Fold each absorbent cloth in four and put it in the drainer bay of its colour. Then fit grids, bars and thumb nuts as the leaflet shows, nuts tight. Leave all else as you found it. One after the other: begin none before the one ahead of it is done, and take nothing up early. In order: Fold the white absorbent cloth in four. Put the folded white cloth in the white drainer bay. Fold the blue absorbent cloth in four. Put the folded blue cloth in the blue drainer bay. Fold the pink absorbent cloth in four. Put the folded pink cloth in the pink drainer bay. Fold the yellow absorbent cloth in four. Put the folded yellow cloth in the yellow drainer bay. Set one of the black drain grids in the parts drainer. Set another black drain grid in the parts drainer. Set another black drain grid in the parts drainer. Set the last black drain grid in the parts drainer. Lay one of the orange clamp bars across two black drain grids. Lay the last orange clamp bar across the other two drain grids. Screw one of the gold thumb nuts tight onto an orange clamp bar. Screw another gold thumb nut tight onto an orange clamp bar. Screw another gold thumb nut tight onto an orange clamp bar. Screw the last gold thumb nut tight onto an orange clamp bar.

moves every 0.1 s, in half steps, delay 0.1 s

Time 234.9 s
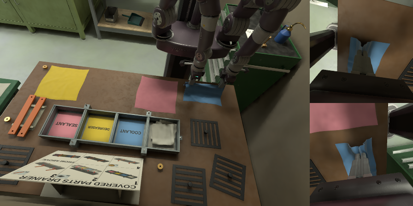C557 R572684406500600501509499600002e555561424 L620684401500600500490500400002e619556405

R498460500 L500460500
R498462500 L498464502
R498464502 L498466502
R498466502 L500466502
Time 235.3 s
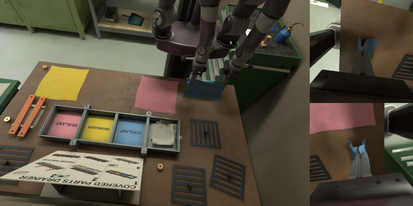C557 R572675406501600500509500600002e551555428 L620676401500600500490500400002e619549413

R498466502 L500466502
R498468502 L500468502
R498470504 L498470502
R498472504 L498472504
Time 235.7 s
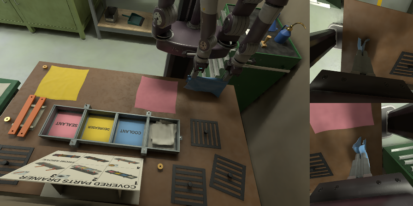C557 R572669406501600500509500600002e548551431 L620669401500600500490500400002e619544420

R498484502
L500494502
R500500500
hold
